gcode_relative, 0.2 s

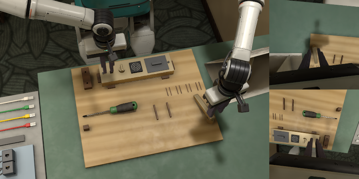R 375 -87 918, 1 1 -100, 0 -100 -1, 13. L 603 246 900, 3 1 -100, 23 -97 0, 29. Base. Camera 957 -140 1904, -43 12 -89, 21 98 3

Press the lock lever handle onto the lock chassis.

T1 G91 G1 X21.4 Y-42.9 Z11.0
T2 G91 G1 X-0.2 Y0.0 Z-1.5
